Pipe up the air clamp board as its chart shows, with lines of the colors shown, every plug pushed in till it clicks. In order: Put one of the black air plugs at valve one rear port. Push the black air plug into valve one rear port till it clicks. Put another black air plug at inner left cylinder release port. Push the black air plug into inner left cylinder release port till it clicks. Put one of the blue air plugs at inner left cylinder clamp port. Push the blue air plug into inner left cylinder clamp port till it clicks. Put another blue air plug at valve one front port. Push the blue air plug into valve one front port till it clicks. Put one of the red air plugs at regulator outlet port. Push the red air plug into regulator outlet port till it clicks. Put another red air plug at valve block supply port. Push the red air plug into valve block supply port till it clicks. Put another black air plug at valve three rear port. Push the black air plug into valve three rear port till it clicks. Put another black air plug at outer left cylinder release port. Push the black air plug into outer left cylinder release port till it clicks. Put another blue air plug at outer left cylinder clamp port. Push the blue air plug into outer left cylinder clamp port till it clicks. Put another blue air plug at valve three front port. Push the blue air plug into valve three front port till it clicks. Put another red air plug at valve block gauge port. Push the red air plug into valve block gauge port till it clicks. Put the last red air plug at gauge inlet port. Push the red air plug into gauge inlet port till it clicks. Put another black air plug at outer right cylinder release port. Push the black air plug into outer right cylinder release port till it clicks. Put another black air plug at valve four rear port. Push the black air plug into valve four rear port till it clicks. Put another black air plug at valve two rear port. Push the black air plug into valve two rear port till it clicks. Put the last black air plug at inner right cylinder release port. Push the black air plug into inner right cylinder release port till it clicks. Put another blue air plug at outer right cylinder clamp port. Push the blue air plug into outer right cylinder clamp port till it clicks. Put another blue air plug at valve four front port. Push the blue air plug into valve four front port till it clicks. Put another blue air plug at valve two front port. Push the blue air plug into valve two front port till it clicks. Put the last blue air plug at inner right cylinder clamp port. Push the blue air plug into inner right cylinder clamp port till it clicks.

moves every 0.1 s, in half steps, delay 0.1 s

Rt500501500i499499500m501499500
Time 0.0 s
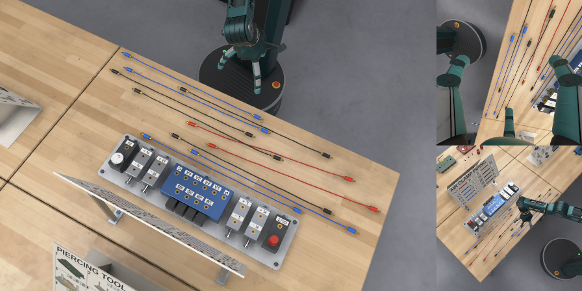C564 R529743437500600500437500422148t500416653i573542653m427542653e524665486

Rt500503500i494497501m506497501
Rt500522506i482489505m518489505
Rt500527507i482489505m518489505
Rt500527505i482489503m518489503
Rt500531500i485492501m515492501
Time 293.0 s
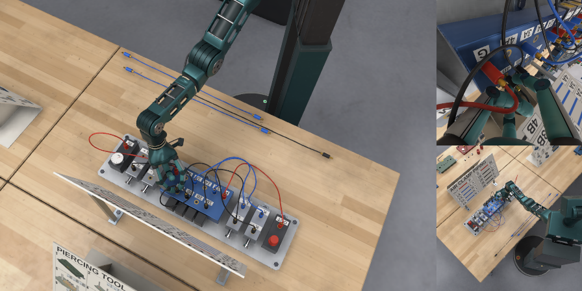C564 R473790355536562430528421445022t500530606i513507653m489506652e497731437

hold
Ri504502500m496502500
Rt500500498i507504500m493504499
Ri508505500m492504499
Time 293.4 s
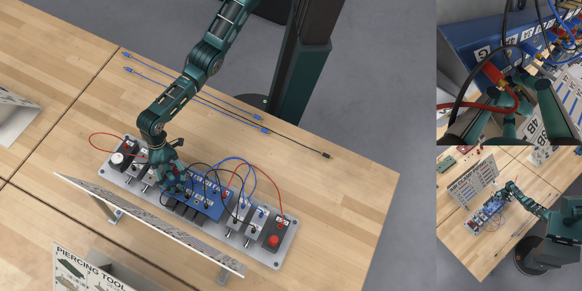C564 R473791355536562430528421445026t500529606i516509653m486508652e497732437

Rm493504499
Ri501500500m498501501
Ri498499500m501499501
Rt500500501i497498500
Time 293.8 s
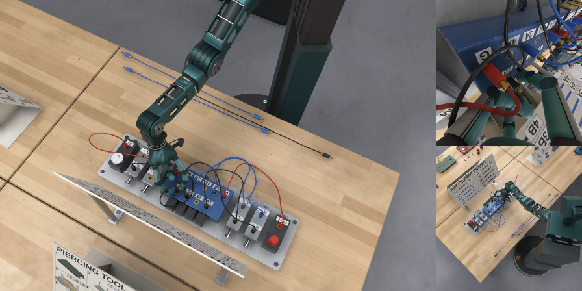C564 R473791355536562430528422445032t500530604i519511653m481511652e497732437

Rt500500502
Rt500500502
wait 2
R502490499507500504500
R504480495514500508500
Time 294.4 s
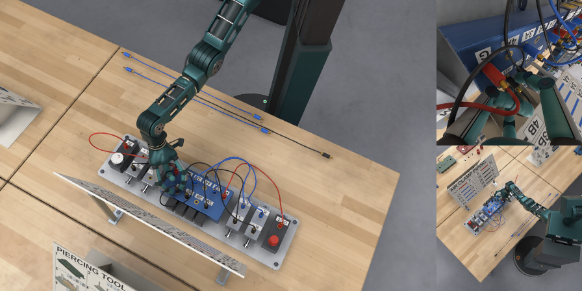C564 R473791355535563430528422444030t500530606i517510652m483510652e497731437

R502474492518500509500
R504478493518500509500
R504486495
hold
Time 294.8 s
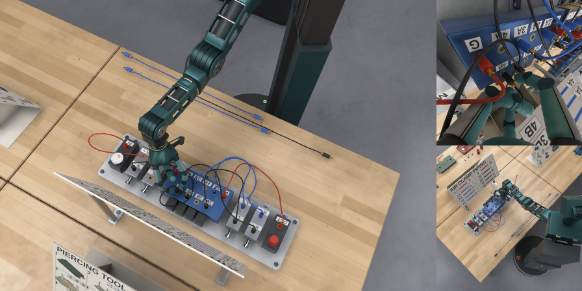C564 R473786354531573439533431435029t500530606i517510652m483510652e498726432

hold
Ri492496500m508496500
Ri490494498m510494499
R500500500502500501500i489493496m510494497
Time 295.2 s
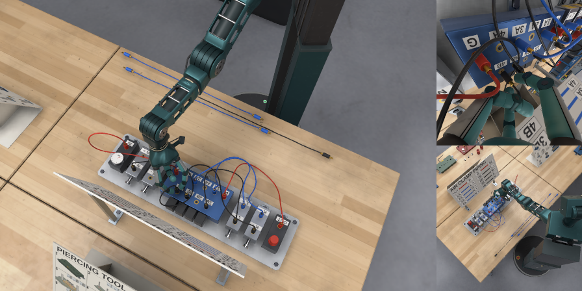C564 R473786354531573439533431435024t500530606i513507653m486508652e498726432

Ri490494495m510494496
Ri487492493m513493494
Ri486492492
Ri486492491
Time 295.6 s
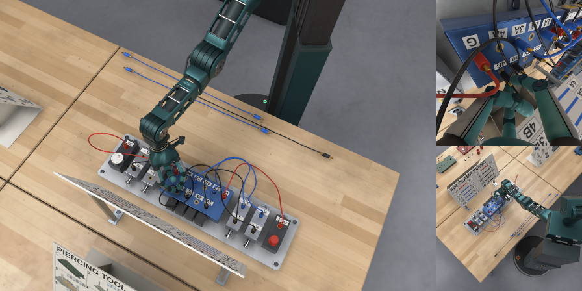C564 R473786354531573440534432435017t500530606i509505652m490506652e498725432

Ri485491490
Rt500499498
Ri485491490
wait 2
R504502499
R507504496
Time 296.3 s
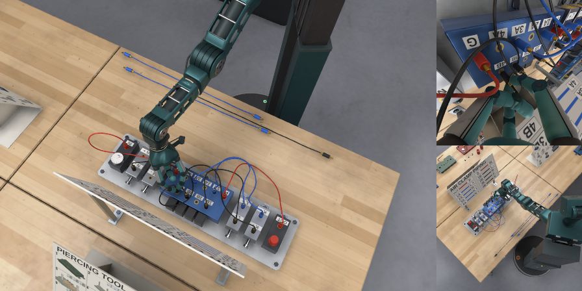C564 R473786354531573439534432435016t500529604i508505651m490506652e498726432

R505506495
R502510499
R502516501
R502522501
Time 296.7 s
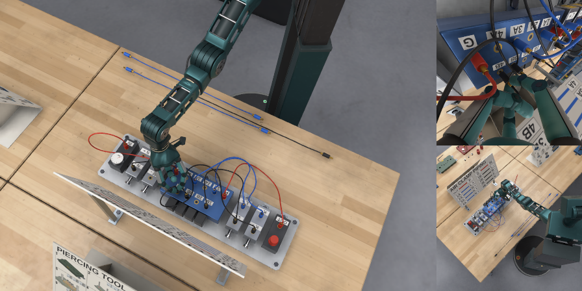C564 R474786353531573439534432435016t500528605i508505651m490506652e498725431

R501524502
R501526502
R501526502t500500499i491495496
Ri488493494
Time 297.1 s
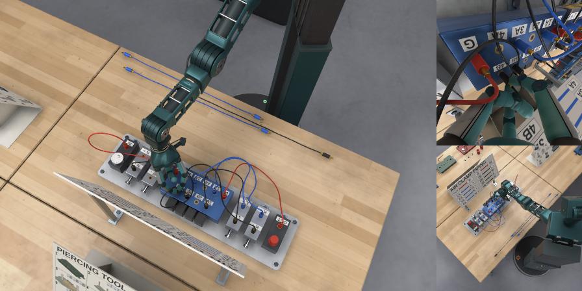C564 R474788353531573439534431436016t500529604i508504651m490506653e498725431

hold
Rt500500501
Rt500501502i486492492
R502512501t500501502i486492491
R502506501
R502500501
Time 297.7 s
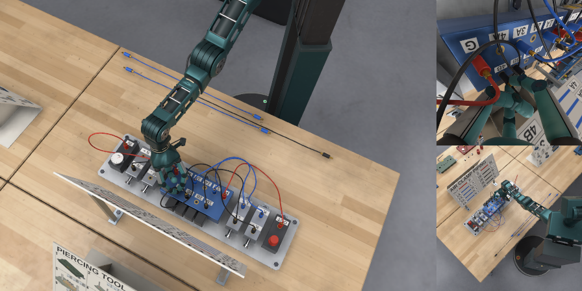C564 R474788353531573439534432435017t500529606i507504651m490506653e498725431

R502494501
hold
hold
hold
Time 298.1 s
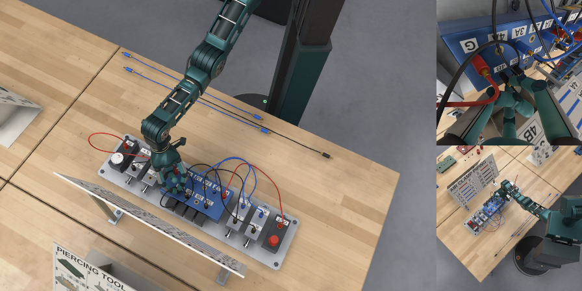C564 R474788353531574440533432434017t500530606i507504651m489506653e499726431

hold
hold
R498494499
R498492499
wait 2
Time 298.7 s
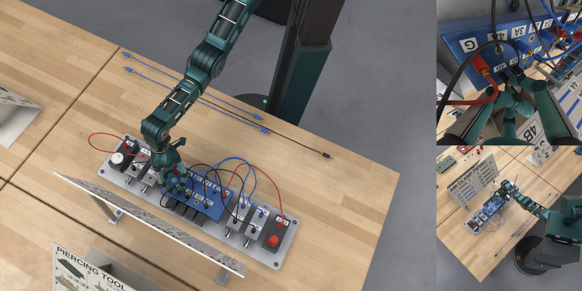C564 R474787353531574440533432434017t500530606i507504651m489506653e498726431

R500494500
Rt500499498i508504500m495503500
Rm492504499
Ri508504499
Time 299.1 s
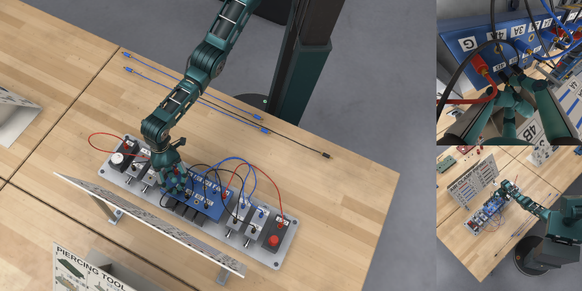C564 R474786353531573439534432435021t500529604i510506650m486508653e498725431

Ri509505500m494503500
Rt500500501i506503502m499501501
Rt500501502i503502503
Rm501499500
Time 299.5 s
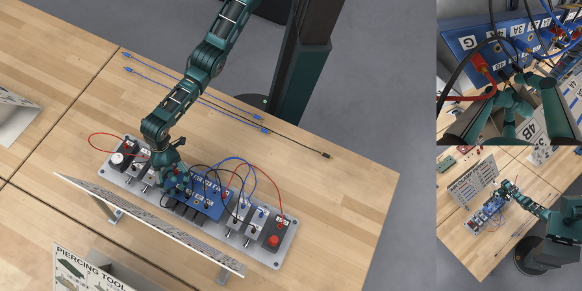C564 R474786353531573440534432435030t500529605i517510651m482510653e498725431

Rt500501502
Rt500500501
hold
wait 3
R502502501
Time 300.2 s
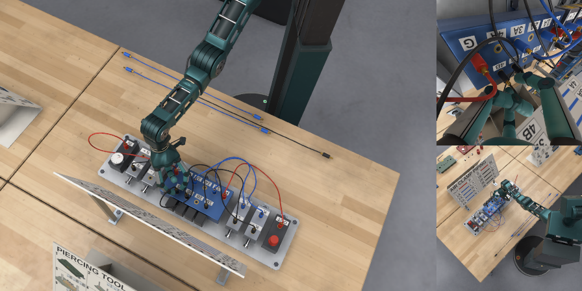C564 R474787353531573440534432435029t500529607i517510652m483510653e498726431

hold
R500502500
hold
hold
hold
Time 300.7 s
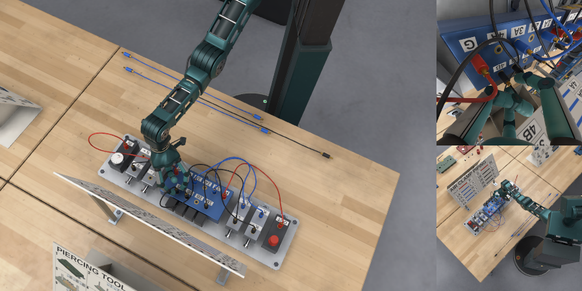C564 R474787353531573440534432435029t500530607i517510652m483510653e498726431

R498488508
R494474515
R487460523
R483446533499498504500
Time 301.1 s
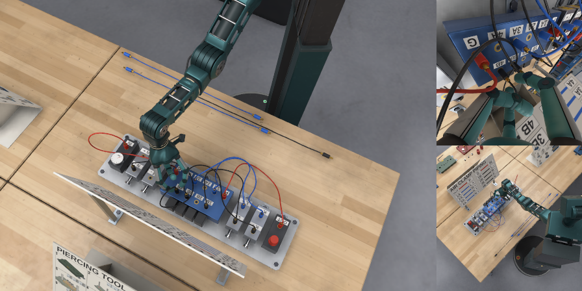C564 R473782356531574440534432435030t500529607i517510652m483510653e498729434

R475428545497492512500
R470418556496486522500
R468426570496478538500
R472446586500474552500
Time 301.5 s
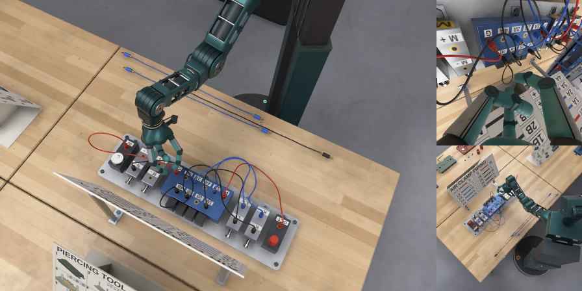C564 R467766368523576440551438441030t500529607i517510652m483510653e499736440

R483476601509474556500
R495502611518476555500
R506522614527482551500
R514534614533488546500
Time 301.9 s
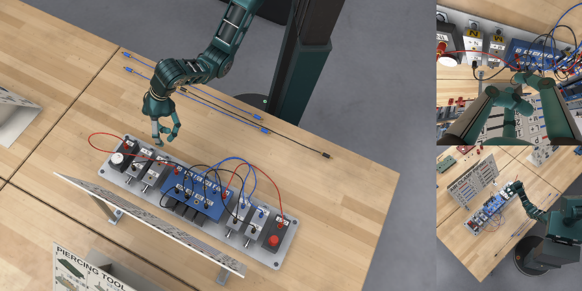C564 R464765391500587452579470446030t500530607i517510652m483510653e509750451

R521544612536492541500
R524550608539494538500
R527554605542496536500
R528556603540498534500
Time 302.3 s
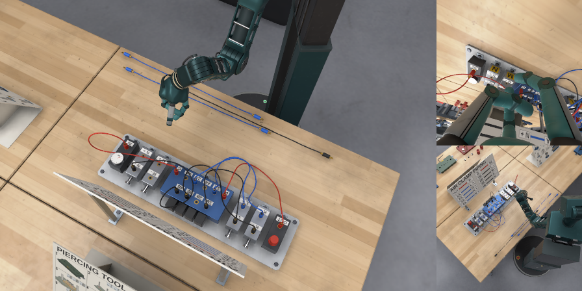C564 R468775415476594476584508447030t500529607i517510652m483510653e523762465

R529558605541500532500
R529556605542500530500
R530556604542498530500
R528556601542498528500
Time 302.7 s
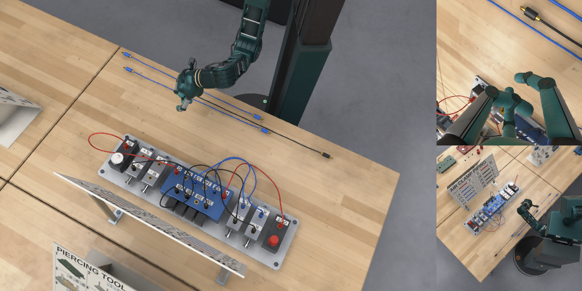C564 R474787438454589503579542456030t500530607i517510652m483510653e536768485

R526554596538498527500
R524548585533498524500
R517534565524500517500
R510522540516500511500
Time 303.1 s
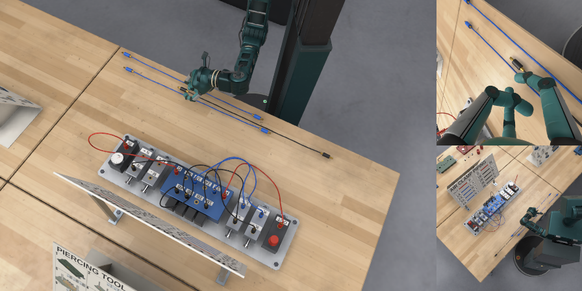C564 R479796456440576523570564469030t500529607i517510652m483510653e541768502

R505510518
hold
R500500500
hold
hold
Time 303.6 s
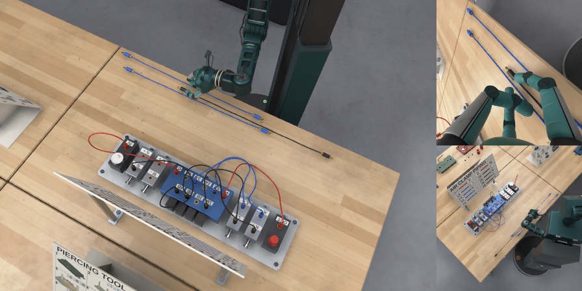C564 R479798459438574525569567471030t500530607i517510652m483510653e542767504

R493504502501504498500
R487508503499508496500
R482514505496512491500
R479518507496514491500
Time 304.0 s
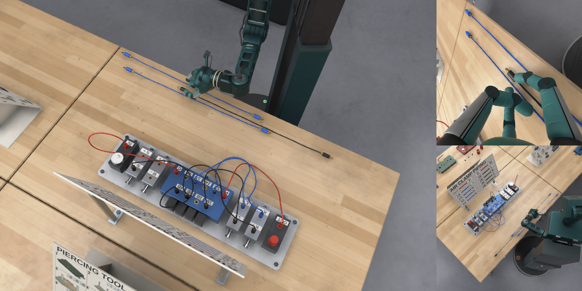C564 R477799459441576527569565468030t500529607i517510652m483510653e542768501

R481518507497510495500
R488516507499504498500
R496510507
R502504509
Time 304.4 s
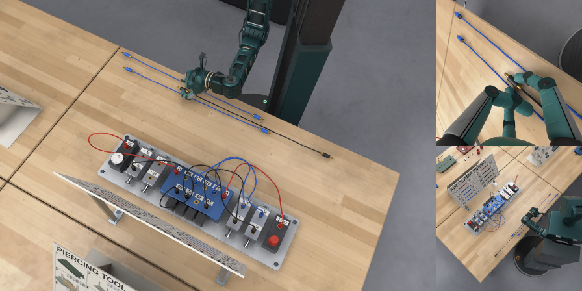C564 R474803461446579529570561463030t500529607i517510652m483510653e542768500

R504502509
R504502507
R503504503
R500506500
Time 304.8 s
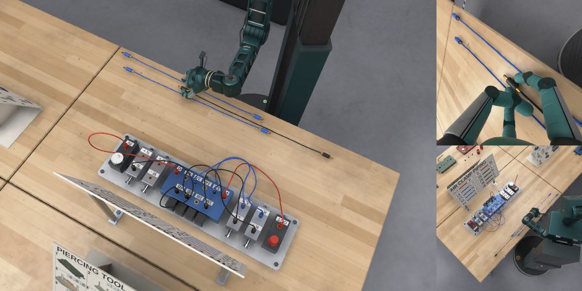C564 R475803463446579529570561463030t500530607i517510652m483510653e542768501

R498506499
R499504498
Ri500500501
hold
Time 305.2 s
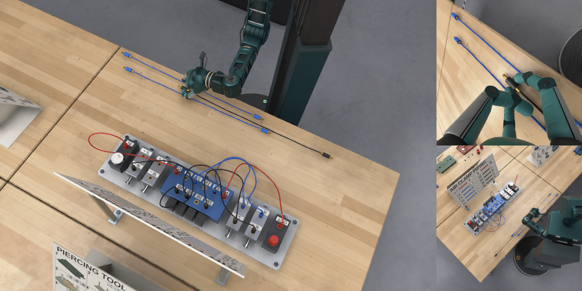C564 R475804462446579529570562463028t500529607i517510652m484509652e542768501

R500504500i501501502m497502502
Ri502501502
Ri492496500m508496500
Ri487493495m513493495
Rm511494495
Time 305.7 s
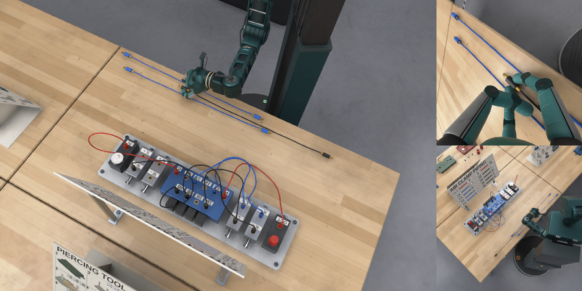C564 R475804462446579529570562463022t500529607i512507653m487507653e542768501

Ri492496496m508497496
Ri492497496m508497496
Ri492497497m508497497
Ri492497497m508497497
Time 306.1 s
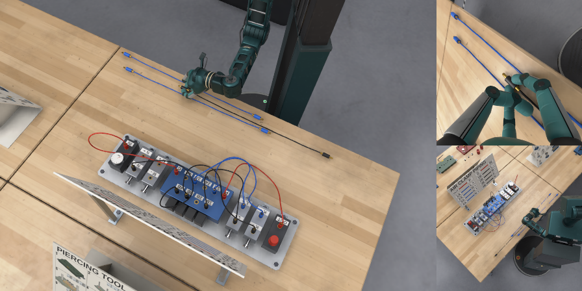C564 R475804462446579529570561463022t500529607i512507653m487507653e542768501

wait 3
R498500501
R498498501
R500498500
R500498500
hold
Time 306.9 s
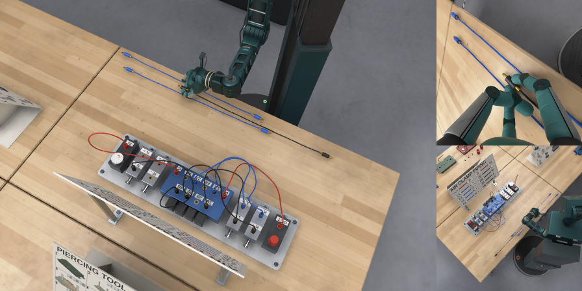C564 R475804462446579529570561463022t500529607i512507653m487507653e542768501

hold
Ri492495497m509495497
Rt500500499i484491491m516491491
Rt500500498i484491490
Rt500500499
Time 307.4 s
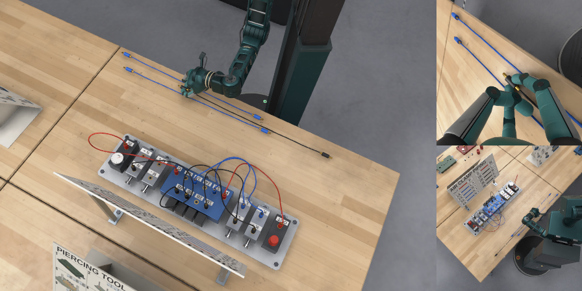C564 R475804462446579529570561463021t500529606i512507653m488507653e542768501

hold
Rt500500501
hold
hold
hold
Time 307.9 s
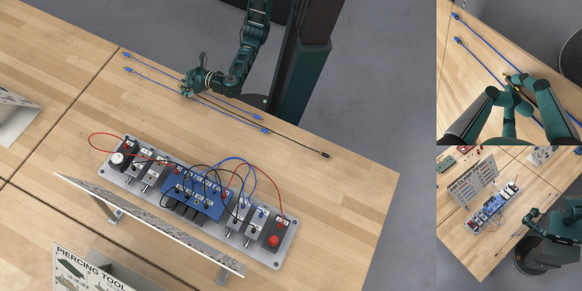C564 R475804462446579529570561463021t500529606i512507653m488507653e542768501

hold
R502486499
R507470496
R514454487498500499500
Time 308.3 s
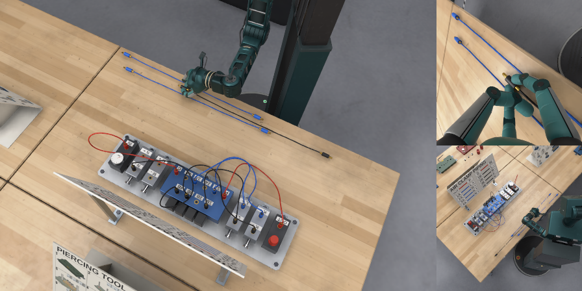C564 R475802462446579529570561463021t500530606i512507653m488507653e542768501

R518442474492500498500
R518434449481498493500
R517432424472498488500
R512438404463496484500
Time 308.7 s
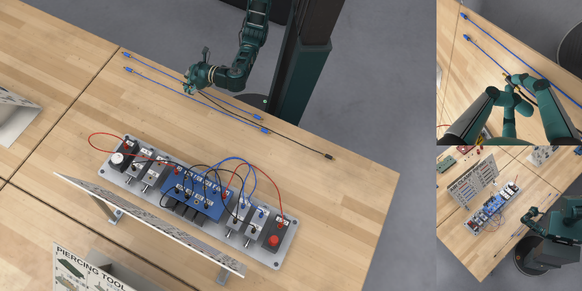C564 R479789454448583521572555458021t500530606i512507653m488507653e539768494

R506446394457496482500
R501452390456496480500
R499458390456496480500
R498462387456498480500
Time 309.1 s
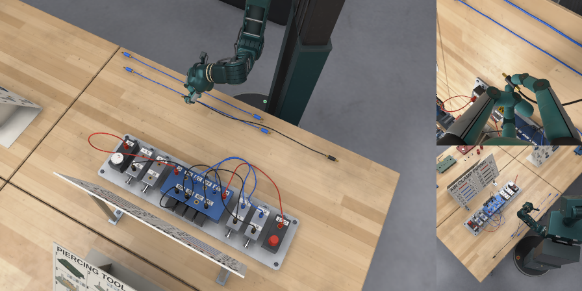C564 R480778430460591492579530447021t500529606i512507653m488507653e534766476

R498464387458498478500
R498466385459498476500
R498468385457498474500
R498472385460502472500
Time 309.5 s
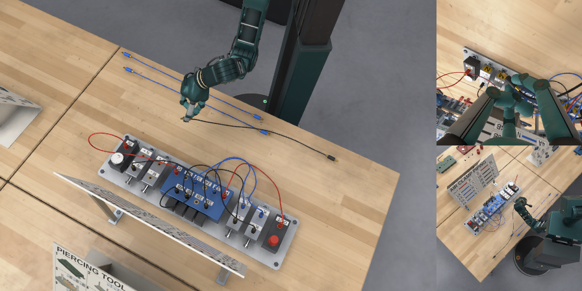C564 R481771405476590463582499443021t500530606i512507653m488507653e526761461

R501474384463504469500
R503478383466506464500
R506484381470510459500
R512494381478516451500
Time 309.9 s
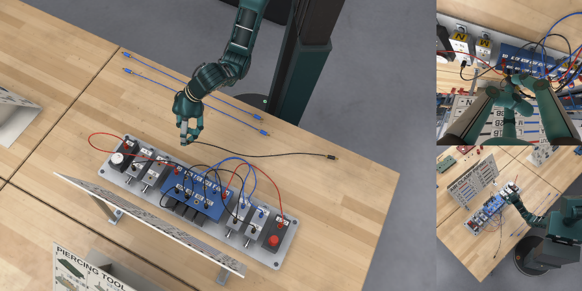C564 R482765379495581442576465445021t500529606i512507653m488507653e518752448

R518504382484520444500
R519526391492522440500
R521552406499522442500
R521574431503520451500
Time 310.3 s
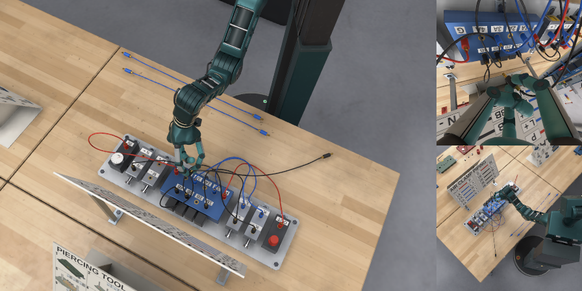C564 R486768355517573434546435440021t500530606i512507653m488507653e510739435

R518586457504518464500
R512572480501510480500
R505550495500504494500
R501526502
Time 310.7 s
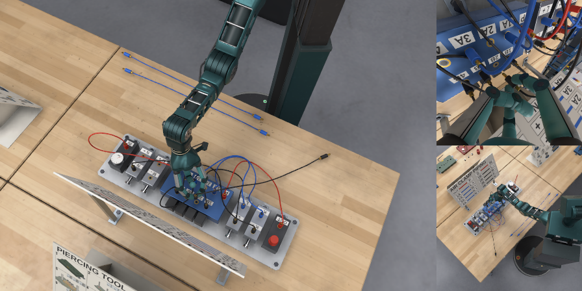C564 R489783346527569433525428436021t500530606i512507653m488507653e508734432

hold
hold
R500502500
hold
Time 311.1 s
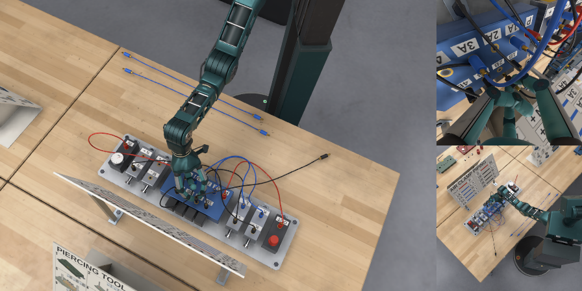C564 R489785346526569433525428435021t500529606i512507653m488507653e508735433

hold
hold
R499506502499500498500
R499512504495498495500
R499516504
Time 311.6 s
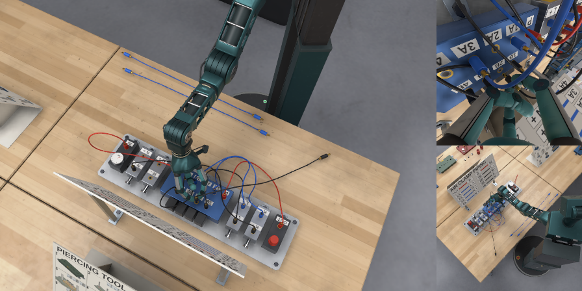C564 R489786346528568432524426437021t500530606i512507653m488507653e508735433

R498514501
R500512500
R500508500
R500506500
